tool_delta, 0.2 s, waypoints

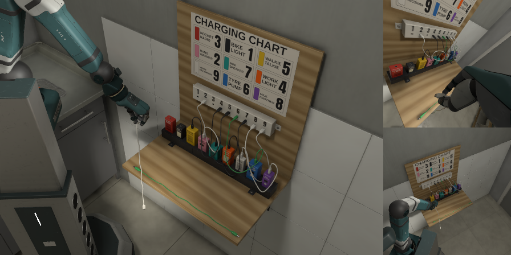R -189 897 1015, -8 99 14, 95 12 -30, 1, tips 16 35 124, 16 57 125, 7 45 62. Base. Camera 1989, 0 67 74, 100 0 0

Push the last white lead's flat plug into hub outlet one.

R500500500500500500499t502512496i502488496m500500500 B509500488
